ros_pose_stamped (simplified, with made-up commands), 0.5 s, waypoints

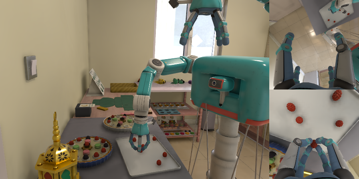R 550 -61 828, 2 1 -100, 51 86 2, 16, tips 0 -15 123, 14 0 123, 0 14 123, -16 0 123. L 523 220 1296, 0 0 -100, 0 -100 0, 126, tips 0 73 123, 73 0 123, 0 -73 123, -73 0 123. Base. Camera 952 605 1272, -47 -85 -21, -88 48 2
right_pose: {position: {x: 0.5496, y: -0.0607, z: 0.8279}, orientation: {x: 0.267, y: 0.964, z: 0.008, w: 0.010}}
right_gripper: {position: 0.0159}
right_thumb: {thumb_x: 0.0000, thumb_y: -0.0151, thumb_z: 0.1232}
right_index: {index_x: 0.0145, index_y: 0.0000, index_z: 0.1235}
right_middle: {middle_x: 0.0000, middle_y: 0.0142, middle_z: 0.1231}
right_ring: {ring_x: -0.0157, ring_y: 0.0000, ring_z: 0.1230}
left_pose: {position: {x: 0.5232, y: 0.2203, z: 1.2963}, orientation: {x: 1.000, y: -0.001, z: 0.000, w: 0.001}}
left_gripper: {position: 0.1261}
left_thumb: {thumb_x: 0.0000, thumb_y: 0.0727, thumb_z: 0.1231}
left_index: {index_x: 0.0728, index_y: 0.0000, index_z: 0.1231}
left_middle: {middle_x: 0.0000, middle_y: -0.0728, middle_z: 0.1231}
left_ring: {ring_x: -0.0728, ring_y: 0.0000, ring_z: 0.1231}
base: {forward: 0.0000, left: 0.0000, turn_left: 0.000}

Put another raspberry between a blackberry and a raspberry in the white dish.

right_pose: {position: {x: 0.5393, y: -0.2528, z: 0.8417}, orientation: {x: 0.268, y: 0.963, z: 0.004, w: 0.003}}
right_gripper: {position: 0.0009}
right_thumb: {thumb_x: 0.0000, thumb_y: -0.0116, thumb_z: 0.1216}
right_index: {index_x: 0.0082, index_y: 0.0000, index_z: 0.1203}
right_middle: {middle_x: 0.0000, middle_y: 0.0084, middle_z: 0.1204}
right_ring: {ring_x: -0.0105, ring_y: 0.0000, ring_z: 0.1207}
left_pose: {position: {x: 0.5232, y: 0.2196, z: 1.2963}, orientation: {x: 1.000, y: -0.001, z: 0.000, w: 0.000}}
